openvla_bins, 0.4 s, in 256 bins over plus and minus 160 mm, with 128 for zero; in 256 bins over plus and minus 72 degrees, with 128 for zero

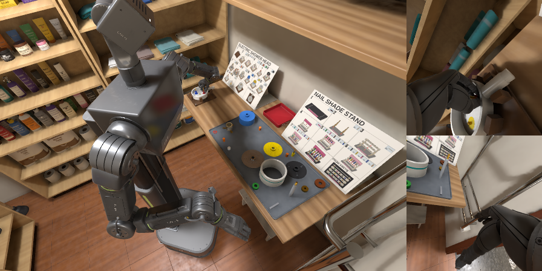R 115 339 735, 11 65 75, 96 13 -26, 81, tips 13 -10 103, 18 89 104, 3 90 105, -11 90 102, -24 88 86. L 8 -330 1450, -8 73 67, 60 58 -56, 3, tips 14 -32 103, 20 -46 105, 4 -49 106, -9 -37 47, -19 -35 43. Base. Camera 925, -11 -65 -75

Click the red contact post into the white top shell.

128 128 128 128 128 128 255 128 128 128 128 128 128 128 128 128 128 128 128 128 128 128 128 128 128 128 128 128 21 126 146 136 130 117 132 128 117 133 128 128 128 128 128 128 128 128 128
